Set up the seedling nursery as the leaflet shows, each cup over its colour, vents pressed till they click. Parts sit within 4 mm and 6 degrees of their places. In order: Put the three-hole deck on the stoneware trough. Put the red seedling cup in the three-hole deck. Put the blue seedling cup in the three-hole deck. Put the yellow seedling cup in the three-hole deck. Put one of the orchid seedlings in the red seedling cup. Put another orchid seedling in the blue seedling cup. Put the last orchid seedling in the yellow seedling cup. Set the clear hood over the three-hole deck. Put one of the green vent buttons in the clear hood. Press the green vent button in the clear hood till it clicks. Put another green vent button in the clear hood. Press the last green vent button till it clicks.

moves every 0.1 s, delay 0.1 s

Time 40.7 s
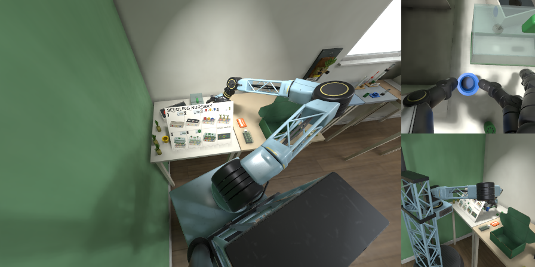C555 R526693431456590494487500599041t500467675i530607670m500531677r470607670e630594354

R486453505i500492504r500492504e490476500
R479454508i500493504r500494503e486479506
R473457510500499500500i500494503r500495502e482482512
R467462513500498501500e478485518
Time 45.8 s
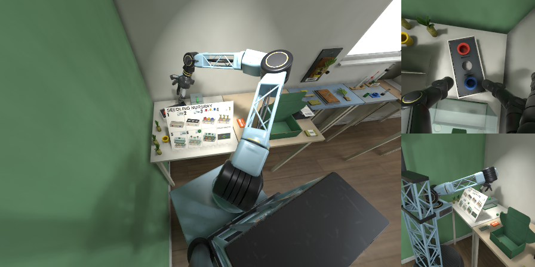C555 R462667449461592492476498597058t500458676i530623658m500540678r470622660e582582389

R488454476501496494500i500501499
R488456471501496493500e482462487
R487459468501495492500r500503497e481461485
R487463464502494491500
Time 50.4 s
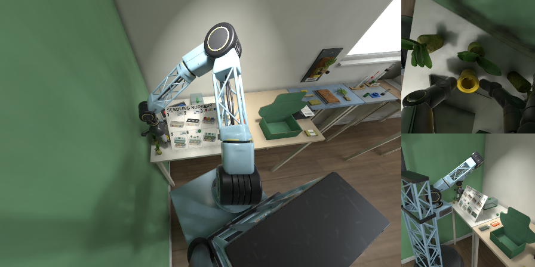C555 R440699378510599506446500584044t500465676i530624657m500533678r470623659e523560388

Rt500510497i500493506m500484495r500498502
R500499500t500514496i500491507m500480494r500494505
R500494500500497500500i500493505r500493506
R500487500500495500500t500514497i500496503m500481495r500492506
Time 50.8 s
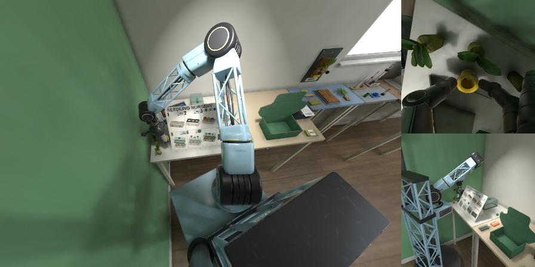C555 R440699378510599506446500584041t500466675i530615665m500530677r470618663e523560388

R501475500t500513497i500499501r500494504
R500464500i500501500m500480494r500497502
R500455500r500499500
R500449501500502499500
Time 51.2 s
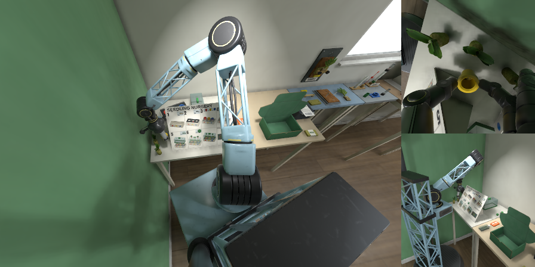C555 R440689378510599507443500582041t500467675i530608670m500531678r470607671e527554384

R501447503500503499500
R501447504500503500500
R502447505
R503447506
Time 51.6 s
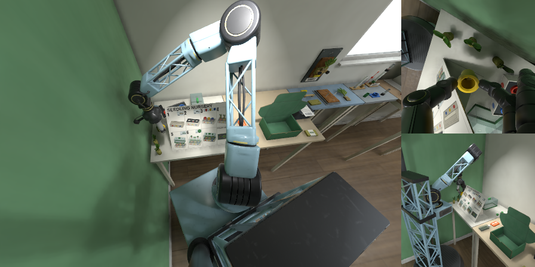C555 R440667379510599507445499584041t500467675i530608670m500531678r470602674e535542375

R503447508499501499500i500500499
R503448511499502499500
R503449514499502499500e510484483
R503450518500503499500
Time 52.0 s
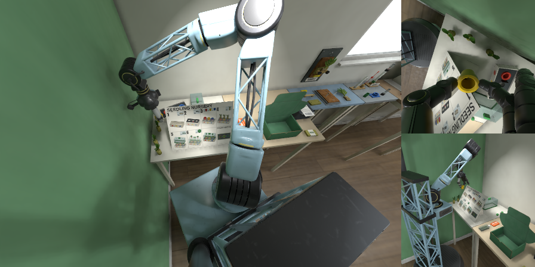C555 R441644383510599507447499585041t500467675i530604673m500531678r470602674e542535367

R503452523500505499500
R503456529500506499500
R502465538500508500500
R501477545500511500500
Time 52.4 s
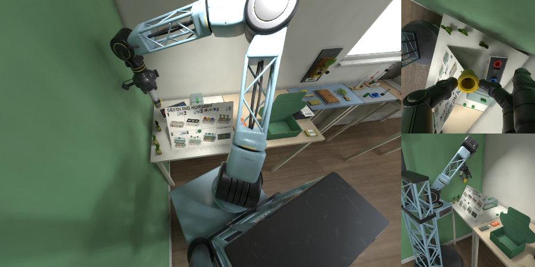C555 R443623392510599506452500588041t500467675i530602674m500531678r470602674e545530362

R500494551500512499500
R498510552500513499500
R498523548501512500500
R500532543501511500500
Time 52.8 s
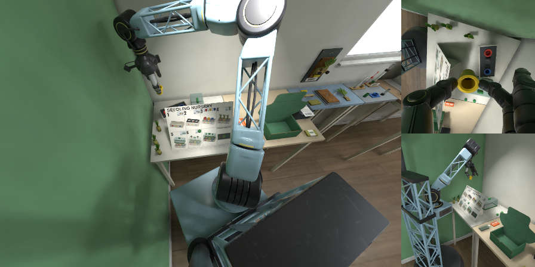C555 R443619413511599503468501595041t500467675i530602674m500531678r470602674e541536368

R502538539501510500500e489522520
R502542536501509500500
R504545531501508500500
R506547528502507500500
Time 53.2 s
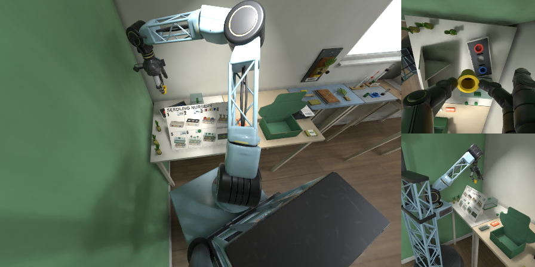C555 R443634429512599501483501598041t500467675i530602674m500531678r470602674e537545378

R507549524502506501500
R506550521501505501500
R507551518501504500500
R507552516501504500500
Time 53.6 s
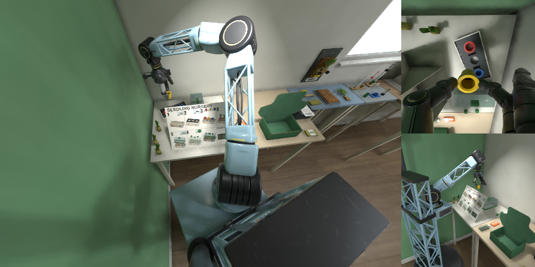C555 R446655440512599501492500600041t500467675i530602674m500531678r470602674e535556386

R507552512
R506550509
R503544505
R501535502
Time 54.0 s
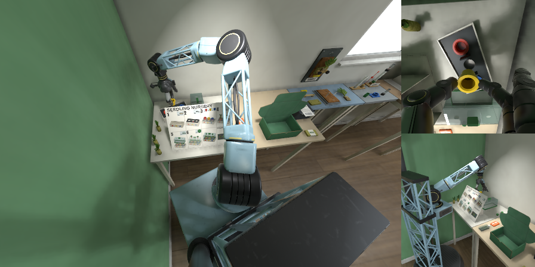C555 R449676446512599500496500600041t500467675i530602674m500531678r470602674e535568393

R501523501e497508504
R501514500
R500506500
hold
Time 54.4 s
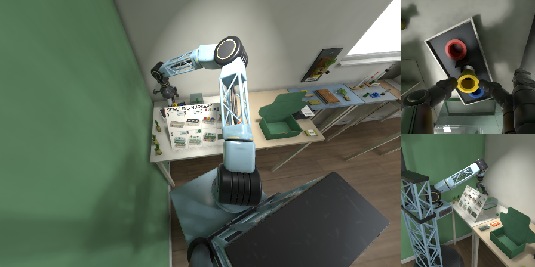C555 R449688446512599501496500600041t500467675i530602674m500531678r470602674e534573395

hold
R500499499500501500500
hold
R500500500
